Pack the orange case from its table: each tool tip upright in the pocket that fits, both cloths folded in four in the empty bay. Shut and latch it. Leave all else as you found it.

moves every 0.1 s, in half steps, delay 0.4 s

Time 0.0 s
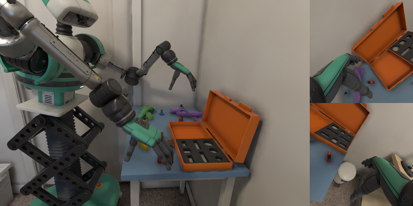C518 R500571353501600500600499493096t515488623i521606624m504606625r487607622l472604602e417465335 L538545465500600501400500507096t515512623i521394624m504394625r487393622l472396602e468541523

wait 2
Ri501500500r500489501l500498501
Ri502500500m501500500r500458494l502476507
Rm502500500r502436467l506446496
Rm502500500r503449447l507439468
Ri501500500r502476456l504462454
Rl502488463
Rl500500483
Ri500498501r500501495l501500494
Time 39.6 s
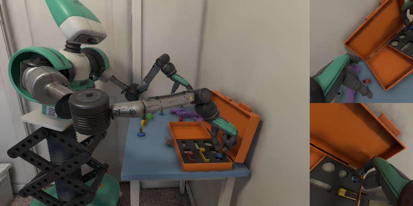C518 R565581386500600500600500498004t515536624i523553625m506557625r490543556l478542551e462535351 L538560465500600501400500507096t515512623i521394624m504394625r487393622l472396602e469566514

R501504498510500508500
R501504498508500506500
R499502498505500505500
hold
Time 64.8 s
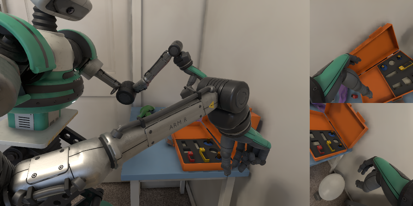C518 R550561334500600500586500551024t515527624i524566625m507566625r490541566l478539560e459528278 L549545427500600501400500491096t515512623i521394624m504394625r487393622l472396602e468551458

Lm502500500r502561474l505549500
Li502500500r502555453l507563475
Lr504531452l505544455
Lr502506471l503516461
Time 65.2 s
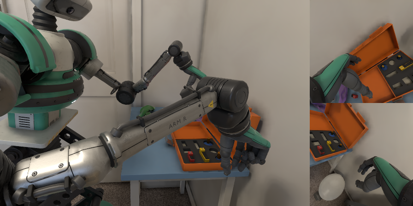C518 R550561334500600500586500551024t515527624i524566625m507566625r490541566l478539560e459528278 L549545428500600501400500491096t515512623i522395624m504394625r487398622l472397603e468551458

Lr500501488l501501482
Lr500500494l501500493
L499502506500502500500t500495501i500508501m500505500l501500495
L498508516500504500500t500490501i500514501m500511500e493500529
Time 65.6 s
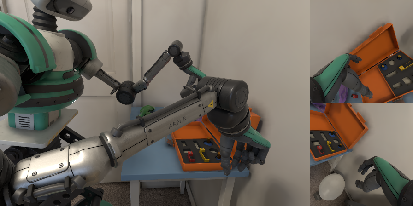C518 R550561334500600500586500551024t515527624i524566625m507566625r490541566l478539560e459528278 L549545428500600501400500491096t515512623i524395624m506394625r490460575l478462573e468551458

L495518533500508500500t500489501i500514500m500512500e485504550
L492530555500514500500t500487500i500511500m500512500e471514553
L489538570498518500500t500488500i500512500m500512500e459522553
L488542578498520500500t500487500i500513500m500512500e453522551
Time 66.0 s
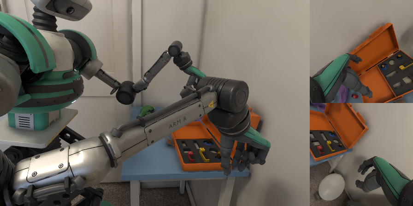C518 R550561334500600500586500551024t515527624i524566625m507566625r490541566l478539560e459528278 L549546428500600501400500493096t515509624i524400625m506397625r490460566l479461560e468551458

L488544580500522500500t500487500i500512500m500512500
L488544580500522498500t500488500m500512500
L488544580500522498500t500490500i500505500m500511500
L488546580500522500500t500498500i500504500m500505500
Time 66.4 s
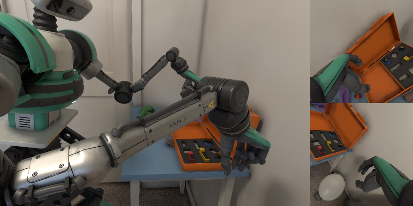C518 R550561334500600500586500551024t515527624i524566625m507566625r490541566l478539560e459528278 L547553440500600500400500503064t515494624i524417625m506413625r490460566l479461559e462554469

L488546580500520500500t500498500m500503500
L488546580498520500500t500499500m500502500
L488546574500520500500t501488498i499505499m500506498r500500498l500499499
L490546561500518500500t500498500i499500500m501500500r500500501l500499500
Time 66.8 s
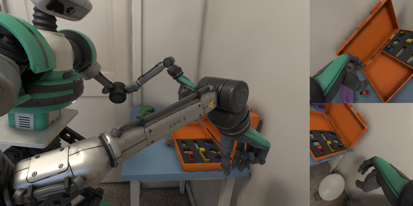C518 R550561334500600500586500551024t515527624i524566625m507566625r490541566l478539560e459528278 L544562458500600500402500520038t515480624i524427625m506427625r490460566l479461559e452557479

L495548547500516500500i500499500r500500501
L497550530500512500500m500497501l500500501
L500542516500508500500
L501530508500504500500
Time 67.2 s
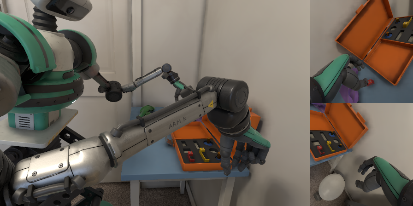C518 R550561334500600500586500551024t515527624i524566625m507566625r490541566l478539560e459528278 L542572474500600500406500535028t516475624i523431625m506431624r490460565l479461559e444557486

L500518504500504500500
hold
L500502500
hold
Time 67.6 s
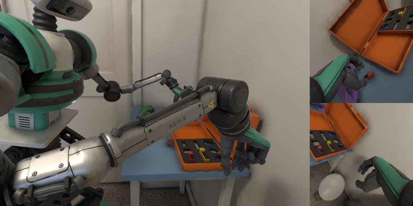C518 R550561334500600500586500551024t515527624i524566625m507566625r490541566l478539560e459528278 L541582480500600500409500542034t515478624i524429625m506429625r490460566l478461560e441558488

hold
L498504498t500497500m500501500
L498510498t500491498i500504499m500504499r500500498l501500499
L498518498t500496500i500501500m500501500r500500499l501500500
L498526498t501491498i500504499m500504499r500500498l500500498
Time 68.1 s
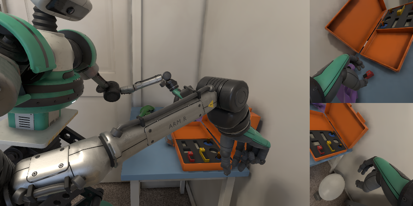C518 R550561334500600500586500551024t515527624i524566625m507566625r490541566l478539560e459528278 L541584480500600500410500544034t515478624i524429625m506429625r490460566l478461560e441558488

L500528498t500504501i500500501m500499501r500500501l500500501
L500524498l500500501
L498518500
L500512500
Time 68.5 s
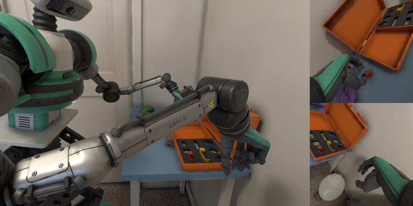C518 R550561334500600500586500551024t515527624i524566625m507566625r490541566l478539560e459528278 L541587480500600500410500544026t515472624i524431625m506431625r490460565l479461559e440559488

hold
L500500500
hold
hold
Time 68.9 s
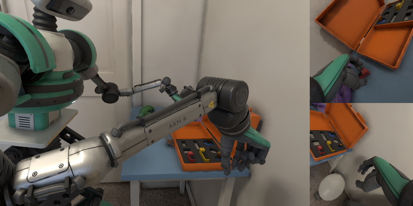C518 R550561334500600500586500551024t515527624i524566625m507566625r490541566l478539560e459528278 L541592480500600500410500544029t515475624i524431626m506430626r490460566l479461560e439560487

Lt500495500i500506500m500506500
hold
Lt500495500i500506500m500506500
Lt500495500i500507500m500506500
Li500506500m500506500
Lt500496500i500507499m500506499
Lt500499499i500503499m500502499
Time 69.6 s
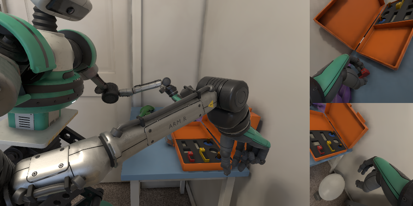C518 R550561334500600500586500551024t515527624i524566625m507566625r490541566l478539560e459528278 L541592480500600500410500544022t515472624i524435626m506435626r490460566l479461560e439560487

Lt500494498i499503498m500502498r500500499l500500499
Lt501489496i499504498m500503498r500500497l500500497
Lt501486496i499505498m500505498l501500497
Lt501488497r500500497
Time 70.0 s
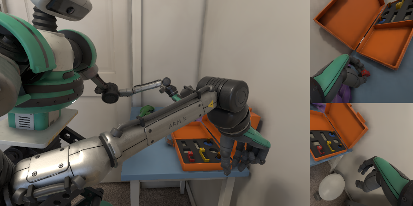C518 R550561334500600500586500551024t515527624i524566625m507566625r490541566l478539560e459528278 L541592480500600500410500544013t515469625i524441626m506440626r490460566l479461560e439560487

Li499506498r500500497l501499498
Ll501500498
Lr500500497l500500498
Lr500500497l500500498
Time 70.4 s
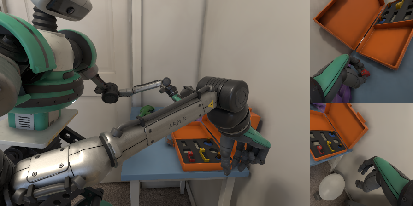C518 R550561334500600500586500551024t515527624i524566625m507566625r490541566l478539560e459528278 L541592480500600500410500544012t515468624i524442625m506441625r490460564l479461558e439560487

L500494500
L500486500r500499497l500499498
L500472498
L500458496500498500500
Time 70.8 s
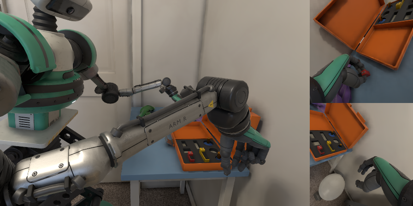C518 R550561334500600500586500551024t515527624i524566625m507566625r490541566l478539560e459528278 L541592480500600500410500544011t515468624i524442625m506440625r490460560l479460555e439560487

L498454484500496500500t502489497r500499499l500499498
L496460464500492500500
L494474444500488500500
L492486426500484500500r499499499
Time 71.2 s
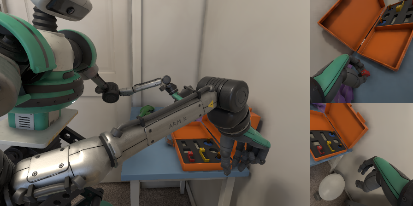C518 R550561334500600500586500551024t515527624i524566625m507566625r490541566l478539560e459528278 L541588479500600500410500544011t515468624i524442625m506440625r490459557l479459553e440560487

L493494416500482500500
L493496412500480500500e504524457
L493496412500480500500
L493496412500482502500
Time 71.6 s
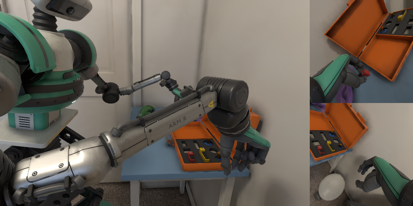C518 R550561334500600500586500551024t515527624i524566625m507566625r490541566l478539560e459528278 L540581470500600500407500537011t515468624i524442625m506441625r490458557l478458551e440560486

L493496412500482502500
L492496410500482500500
L492496410500482500500
L493496412500482500500
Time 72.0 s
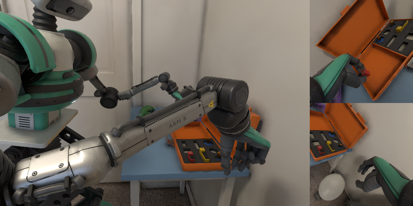C518 R550561334500600500586500551024t515527624i524566625m507566625r490541566l478539560e459528278 L539580452500600500403500523011t515468624i524442625m506441625r490458556l478458551e440565478

L493494412500482500500
L493494412500480500500e527494467
L491498418500482500500e533484488
L493504434500486500500e530484495
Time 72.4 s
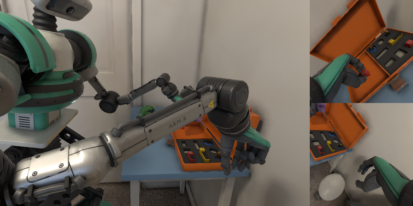C518 R550561334500600500586500551024t515527624i524566625m507566625r490541566l478539560e459528278 L537580432500600500400500509011t515468624i524442625m506441625r490458556l478458551e443567468

L495512454500490500500e520490496
L497518474e510494501
L499522488e503498506
L500516496498500500500
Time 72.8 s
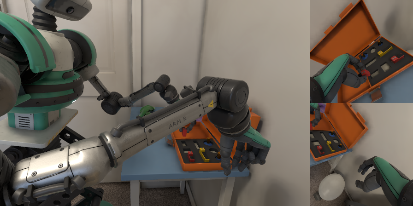C518 R550561334500600500586500551024t515527624i524566625m507566625r490541566l478539560e459528278 L536579415500600500400500496011t515468624i524442625m506441625r490458556l478458551e449567461

L500508500
hold
hold
hold
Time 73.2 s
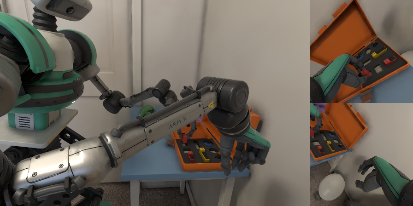C518 R550561334500600500586500551024t515527624i524566625m507566625r490541566l478539560e459528278 L535583409500600500400500492011t515468624i524442625m506441625r490458556l478458551e452565461

L500502500500498500500
L502504502
L502506502500496502500
L502508502500496502500
L502506500500496502500
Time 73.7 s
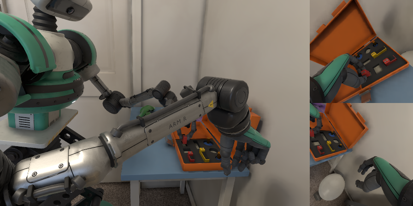C518 R550561334500600500586500551024t515527624i524566625m507566625r490541566l478539560e459528278 L535584410500600500400500492011t515468624i524442625m506441625r490458556l478458551e451565461

L502504500
hold
hold
hold
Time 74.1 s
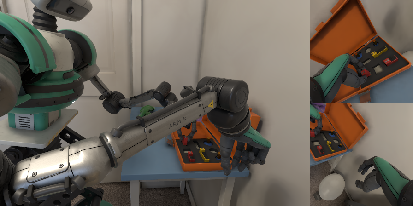C518 R550561334500600500586500551024t515527624i524566625m507566625r490541566l478539560e459528278 L536586410499600500401499489011t515468624i524442625m506441625r490458556l478458551e451566460

L500502502
L500502502500498500500
L498504502
L498506500
L500508500
L500508500
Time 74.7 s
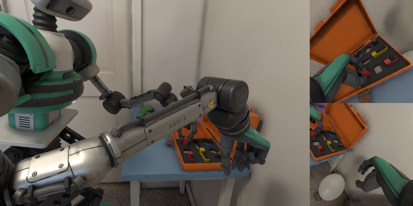C518 R550561334500600500586500551024t515527624i524566625m507566625r490541566l478539560e459528278 L536586410499600500401499489011t515468624i524442625m506441625r490458556l478458551e451565460

L500508500
hold
L500502500
hold
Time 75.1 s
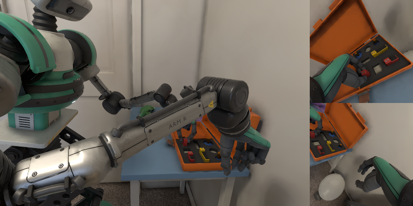C518 R550561334500600500586500551024t515527624i524566625m507566625r490541566l478539560e459528278 L536588410499600500401499488011t515468624i524442625m506441625r490458556l478458551e451566460

hold
hold
Lt501494499i499503500m500503499
Lt499500500i500501500m500501500
Lt500501500i500499500m500499500
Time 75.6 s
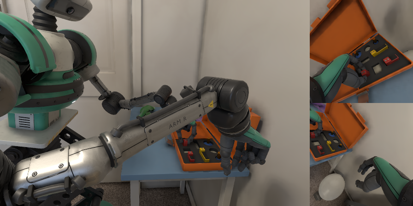C518 R550561334500600500586500551024t515527624i524566625m507566625r490541566l478539560e459528278 L536589410499600500401499488011t515468624i524442625m506441625r490458556l478458551e450566460

Lt500501500i500498500m500498500
Lt500502500i500497500m500497500
Lt500502500i500497500m500497500
Lt500505500i500493500m500494500r500500503l500501503
Lt500503500r500501504
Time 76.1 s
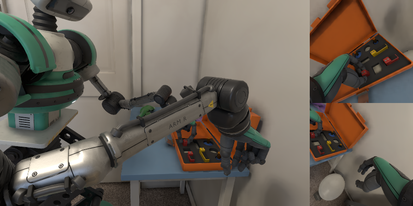C518 R550561334500600500586500551024t515527624i524566625m507566625r490541566l478539560e459528278 L536589410499600500401499488014t515470625i524441626m507440626r490458556l478458551e450566460

Lr500502507l501502506
hold
Lr500500504l500500503
Lr500500502l500500502
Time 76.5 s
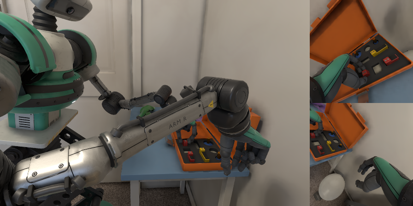C518 R550561334500600500586500551024t515527624i524566625m507566625r490541566l478539560e459528278 L536589410499600500401499488020t515472625i524437626m507436626r490458557l478459551e450566460

Lr500500502l500500502
Lr500500502
hold
Lr500500501
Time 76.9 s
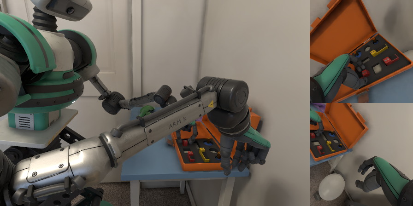C518 R550561334500600500586500551024t515527624i524566625m507566625r490541566l478539560e459528278 L536589410499600500401499488026t515474625i524432626m507433626r490459564l478460557e450566460

hold
L498494500t500505500i500495500m500495500
L498484500t500510500i500490500m500490500
L500468502t500509500
L500454504e523482510
L501450514502500500500e524478518
L503456532
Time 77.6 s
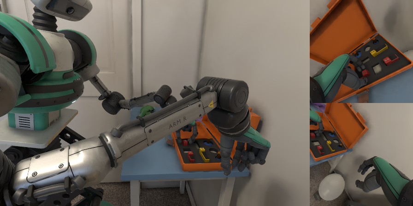C518 R550561334500600500586500551024t515527624i524566625m507566625r490541566l478539560e459528278 L536589410499600500401499488028t515475625i524432626m507432626r490460566l478460559e450566460

L506470554
L508482576502500500500
L509492588504498502500
L510494591
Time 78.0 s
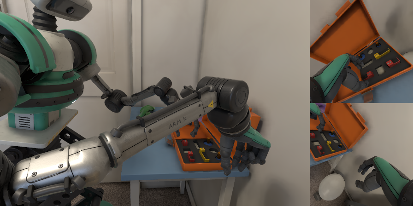C518 R550561334500600500586500551024t515527624i524566625m507566625r490541566l478539560e459528278 L536580411499600501401499488046t515483625i524423626m507423626r490460566l478460559e454563462

L510496591504500500500
L510496591504500500500
L512494591
L510496591504498500500
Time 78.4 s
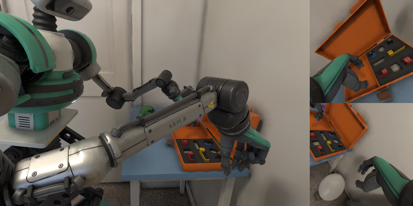C518 R550561334500600500586500551024t515527624i524566625m507566625r490541566l478539560e459528278 L538575426499600502401499487046t515484625i524423626m507423626r490460566l478460559e453561470

L510496591504498500500
L510496591e486480542
L512494591504500500500
L512494591504498500500
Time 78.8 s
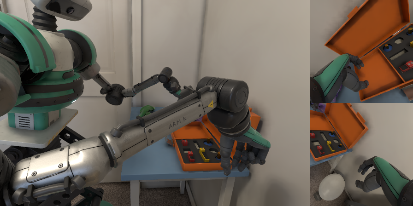C518 R550561334500600500586500551024t515527624i524566625m507566625r490541566l478539560e459528278 L540574446498600504401499487046t515484625i524423626m507423626r490460566l478460559e449559479

L509494589504498500500
L509494589
L509496589504500500500
L510496591504498500500
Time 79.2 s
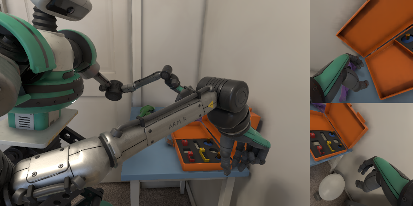C518 R550561334500600500586500551024t515527624i524566625m507566625r490541566l478539560e459528278 L542574466498600507401499486046t515484625i524423626m507423626r490460566l478460559e445556488

L510494591504498500500
L509494589
L509496589504500500500
L511494589504498500500
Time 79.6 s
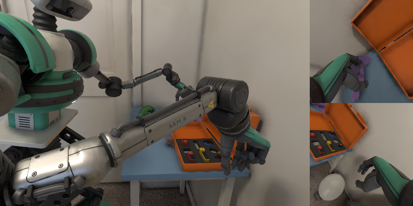C518 R550561334500600500586500551024t515527624i524566625m507566625r490541566l478539560e459528278 L545572485498600509401500485046t515484625i524423626m507423626r490460566l478460559e443552494

L509498588504498500500
L508504580
L507514570502500500500
L506526556
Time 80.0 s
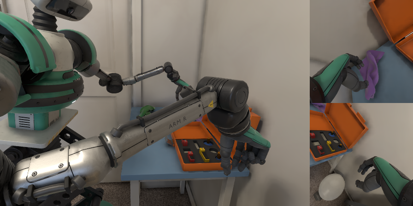C518 R550561334500600500586500551024t515527624i524566625m507566625r490541566l478539560e459528278 L547571505498599511401500485046t515484625i524423626m507423626r490460566l478460559e443547498

L503534544
L502538536
L501532530
L502524520
